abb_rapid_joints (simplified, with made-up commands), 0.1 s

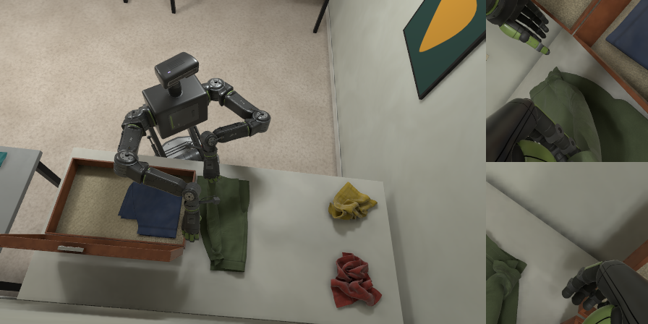R joints 118 27 -116 75 -99 74 -96, 638 -209 167, 4 6 -100, 82 -58 0, 60, tips 15 9 124, 21 84 125, 4 84 125, -13 85 122, -28 87 109. L joints 98 18 -78 110 65 -89 51, 446 -28 156, 13 18 -98, -81 59 0, 0, tips 14 -36 125, 22 -52 126, 3 -51 125, -12 -47 122, -28 -49 109. Torso joints 290. Base. Camera 940 -310 1516, -33 30 -90, 52 85 10
T_ROB_R: MoveAbsJ [118.2,27.3,-116.5,75.1,-99.4,74.5,-95.8], v10, fine, tool0;
T_ROB_R: g_MoveTo 59.8;
T_ROB_R: Set_thumb [15.2,9.4,124.3];
T_ROB_R: Set_index [21.1,84.1,125.5];
T_ROB_R: Set_middle [3.8,84.3,125.2];
T_ROB_R: Set_ring [-12.6,84.7,121.6];
T_ROB_R: Set_little [-27.6,86.8,109.4];
T_ROB_L: MoveAbsJ [97.9,18.1,-78.5,110.4,65.0,-88.5,51.0], v10, fine, tool0;
T_ROB_L: g_MoveTo 0.1;
T_ROB_L: Set_thumb [14.1,-36.3,125.1];
T_ROB_L: Set_index [21.5,-52.2,126.2];
T_ROB_L: Set_middle [3.4,-50.5,125.5];
T_ROB_L: Set_ring [-12.5,-46.9,122.0];
T_ROB_L: Set_little [-28.0,-49.0,109.3];
Set_torso [290.1];
Set_base [0.0,0.0,0.0];

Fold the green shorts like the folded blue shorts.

T_ROB_R: MoveAbsJ [117.6,28.1,-116.8,74.8,-100.1,73.3,-96.2], v100, fine, tool0;
T_ROB_R: g_MoveTo 60.1;
T_ROB_R: Set_thumb [15.3,9.2,124.3];
T_ROB_R: Set_index [21.1,84.3,125.5];
T_ROB_R: Set_middle [3.9,84.1,125.2];
T_ROB_R: Set_ring [-12.6,85.5,121.6];
T_ROB_L: MoveAbsJ [96.7,19.5,-76.6,109.5,66.5,-87.2,49.7], v80, fine, tool0;
T_ROB_L: g_MoveTo 0.0;
T_ROB_L: Set_thumb [20.1,-75.2,104.9];
T_ROB_L: Set_index [18.7,-29.8,115.6];
T_ROB_L: Set_middle [4.6,-40.1,119.4];
T_ROB_L: Set_ring [-12.5,-47.2,122.0];
T_ROB_L: Set_little [-27.9,-49.8,109.3];
Set_base [0.0,-0.1,0.0];
